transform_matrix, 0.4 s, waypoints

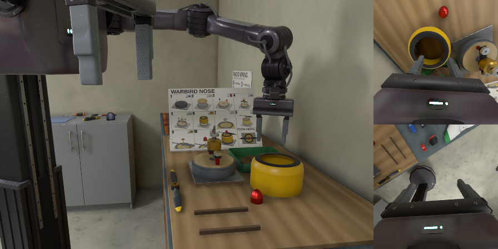R 421 -292 369, 0 0 -100, 0 -100 0, 110. L 607 222 164, -1 0 -100, -99 11 1, 60. Base. Camera 592 -578 374, -29 93 -21, 95 30 -1
right matrix: 1.000 0.001 -0.002 0.421 0.001 -1.000 0.001 -0.292 -0.002 -0.001 -1.000 0.369; gripper: 0.110
left matrix: -0.106 -0.994 -0.007 0.607 -0.994 0.106 -0.004 0.222 0.005 0.006 -1.000 0.164; gripper: 0.060
base: 0.000 0.000 0.000

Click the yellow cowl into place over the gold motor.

right matrix: 1.000 0.001 -0.001 0.421 0.001 -1.000 0.001 -0.293 -0.001 -0.001 -1.000 0.370
left matrix: 0.395 -0.919 -0.002 0.629 -0.919 -0.395 -0.002 0.222 0.001 0.003 -1.000 0.139
